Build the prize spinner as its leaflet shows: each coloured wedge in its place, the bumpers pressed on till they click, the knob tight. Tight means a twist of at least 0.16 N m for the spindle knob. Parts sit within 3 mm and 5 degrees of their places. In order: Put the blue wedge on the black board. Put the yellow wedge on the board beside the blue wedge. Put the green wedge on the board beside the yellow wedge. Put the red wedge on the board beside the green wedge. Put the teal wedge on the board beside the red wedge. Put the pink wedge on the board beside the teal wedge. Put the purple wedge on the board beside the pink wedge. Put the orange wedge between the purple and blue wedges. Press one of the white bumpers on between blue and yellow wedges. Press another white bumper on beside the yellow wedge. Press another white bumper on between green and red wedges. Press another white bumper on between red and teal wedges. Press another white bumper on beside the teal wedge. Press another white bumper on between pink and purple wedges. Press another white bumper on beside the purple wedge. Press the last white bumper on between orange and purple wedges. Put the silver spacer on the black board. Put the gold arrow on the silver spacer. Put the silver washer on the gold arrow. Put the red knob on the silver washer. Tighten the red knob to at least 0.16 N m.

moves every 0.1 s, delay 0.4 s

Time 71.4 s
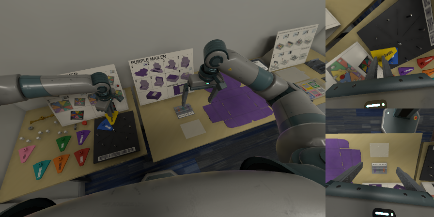C556 R546622346500600500401500483128e622588327 L425656349483598502486500401015e370560305

L500517500
L499518499
L499518499
L500513499
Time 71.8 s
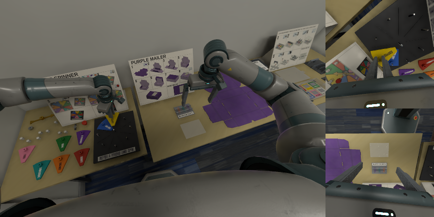C556 R546622346500600500401500483128e622588327 L425660349482598502487499401015e371562305

hold
hold
L500500499
hold
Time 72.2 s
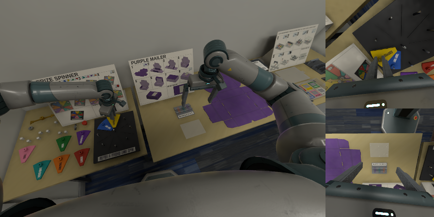C556 R546622346500600500401500483128e622588327 L425666349482598502487500401015e372565305

hold
L500500499500500500518
hold
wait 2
L499494499
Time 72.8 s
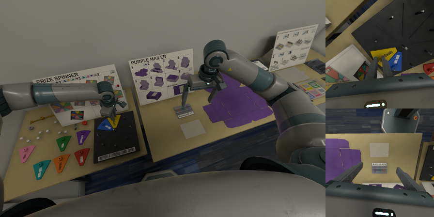C556 R546622346500600500401500483128e622588327 L425668349482598503487500401015e372566305

L499482498
R500499499 L491470495500503499500
L475462487500507498500e472473478
L457466478499512497505
L441478470499517496500
